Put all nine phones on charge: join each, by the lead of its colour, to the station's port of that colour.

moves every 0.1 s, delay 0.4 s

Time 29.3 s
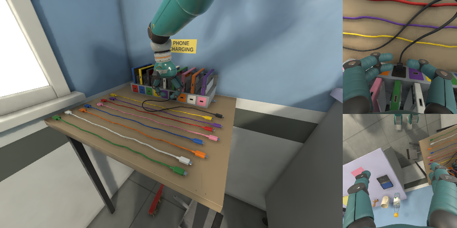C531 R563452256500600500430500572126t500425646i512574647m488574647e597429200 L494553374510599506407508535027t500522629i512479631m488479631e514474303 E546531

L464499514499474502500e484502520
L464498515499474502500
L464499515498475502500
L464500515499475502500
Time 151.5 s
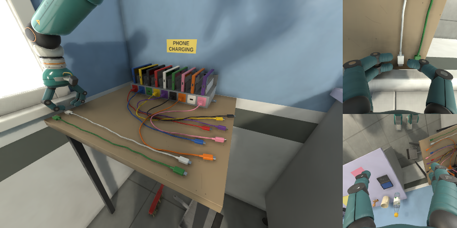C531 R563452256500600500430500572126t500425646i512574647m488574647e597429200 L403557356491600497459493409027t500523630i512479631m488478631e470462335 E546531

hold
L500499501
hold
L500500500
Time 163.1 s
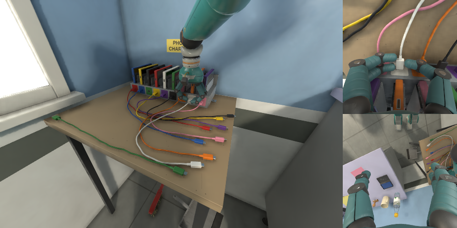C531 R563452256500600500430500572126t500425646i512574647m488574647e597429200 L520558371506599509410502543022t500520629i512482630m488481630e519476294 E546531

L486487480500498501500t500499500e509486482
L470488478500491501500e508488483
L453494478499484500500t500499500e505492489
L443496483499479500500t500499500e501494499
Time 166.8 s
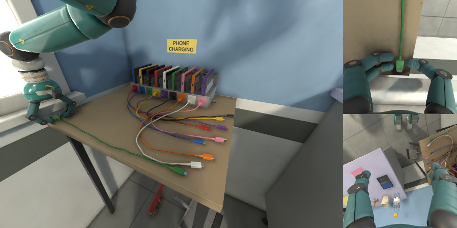C531 R563452256500600500430500572126t500425646i512574647m488574647e597429200 L397564346494600503456500410025t500522629i512480630m488480631e472484333 E546531

Lt500495500i500504501m500505500
hold
Li500504501m500505500
Lt500497500i500504501m500505500
Li500504501m500505500
Lt500500501i500504501m500502500
Lt500502501i500504501m500500499
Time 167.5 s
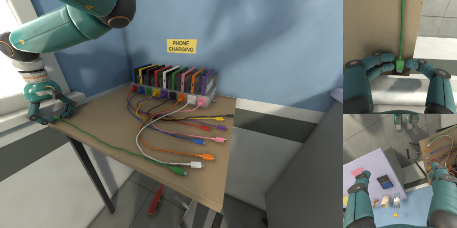C531 R563452256500600500430500572126t500425646i512574647m488574647e597429200 L397564346494600503456500410018t500518629i512482630m488483631e472484333 E546531

Lt500503500i500504500
Li500504500
Li500504501
Li500504501
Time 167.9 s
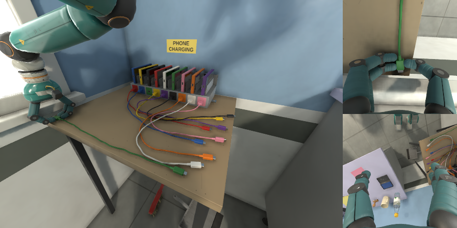C531 R563452256500600500430500572126t500425646i512574647m488574647e597429200 L397564346494600503456500410012t500516629i512487630m488487631e472484333 E546531

Li500504501
Lt500498500i500499500
Lt500493498i500502499m500504499
Lt500488495i500506496m500508496
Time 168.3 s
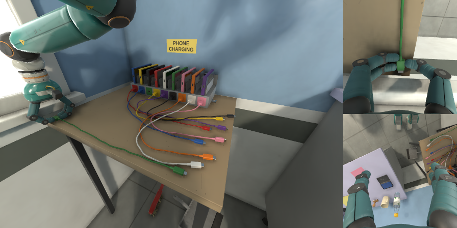C531 R563452256500600500430500572126t500425646i512574647m488574647e597429200 L397564346494600503456500410012t500518629i512492630m488486630e472484333 E546531

Lt500487493i500509495m500510495
Lt500488493
Li500509496
Lt500488494
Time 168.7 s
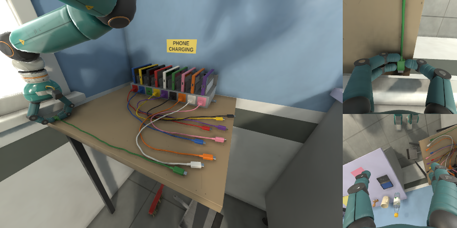C531 R563452256500600500430500572126t500425646i512574647m488574647e597429200 L397564346494600503456500410011t500517629i512492630m488487630e472484333 E546531

Li500510496
Lm500510495
L501500500
L502498499
L505492497
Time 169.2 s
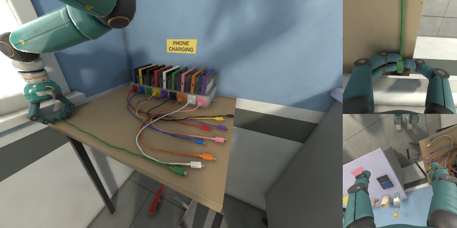C531 R563452256500600500430500572126t500425646i512574647m488574647e597429200 L397564346494600503456500410008t500515629i512493629m488488630e472484333 E546531

L508484496t500487492i500510494m500511495
L517479500500506500500
L531478507500515500500e528481491
L539483514500522500500e531484488
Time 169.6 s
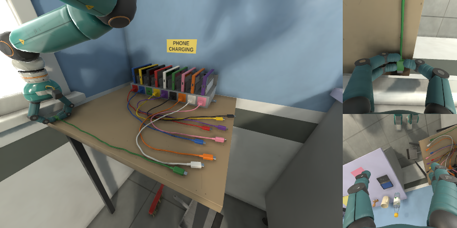C531 R563452256500600500430500572126t500425646i512574647m488574647e597429200 L398563345494600503456500410008t500515629i512493630m488488630e473483333 E546531

L539491520500525500500e528491487
L537498522500526499500
L536500523500527499500
L535501523500527499500
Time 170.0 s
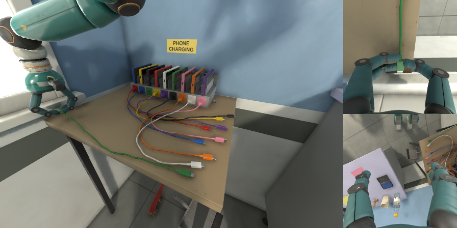C531 R563452256500600500430500572126t500425646i512574647m488574647e597429200 L406555346494600504447501415008t500515629i512493630m488488630e481477331 E546531

L536501523501527498500
L537500523501527498500
L536500523501527499500e511498492
L536500524501527499500e508498493
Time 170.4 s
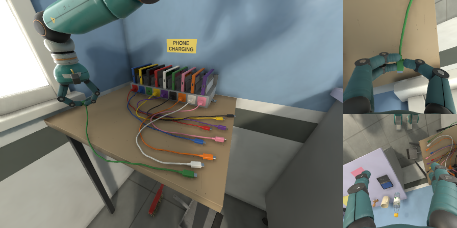C531 R563452256500600500430500572126t500425646i512574647m488574647e597429200 L423553356497600506418501443008t500515629i512493630m488488630e492475325 E546531

L536500523501526499500e506500494
L536501523500527499500e505501496
L536502524500527499500e502503498
L534503525501524499500e499504500
